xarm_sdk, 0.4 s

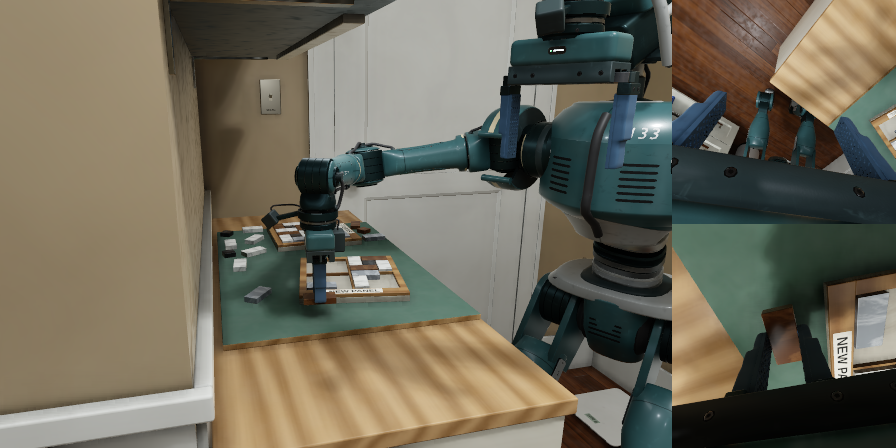R 521 -290 58, 0 0 -100, -56 -83 0, 28. L 481 96 335, 0 0 -100, 0 -100 0, 110. Base. Camera 1024 361 398, -62 -74 -25, -77 64 -1
right.set_servo_cartesian([521.5, -290.3, 57.9, 180.0, 0.2, -34.1])
right.set_gripper_position(216)
left.set_servo_cartesian([480.7, 96.4, 335.2, 180.0, 0.0, 0.1])
left.set_gripper_position(850)
base.move(0.0, 0.0, 0.0)

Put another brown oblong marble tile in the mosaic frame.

right.set_servo_cartesian([420.5, -286.1, 68.6, 180.1, 0.4, -35.9])
right.set_gripper_position(170)
left.set_servo_cartesian([480.3, 96.2, 335.3, 180.0, 0.0, 0.0])
base.move(-0.1, 0.0, 0.0)
